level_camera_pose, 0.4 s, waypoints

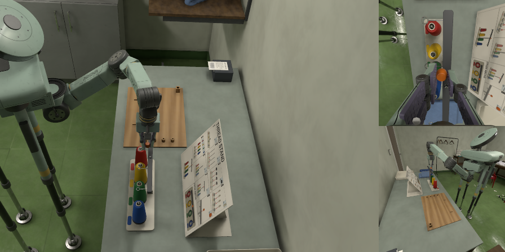R -73 1082 865, -1 100 0, 100 1 5, 18. Base. Camera 2187, 6 74 66, 100 -8 0
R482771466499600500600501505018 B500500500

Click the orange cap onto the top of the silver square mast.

R485771460500600500600500506010
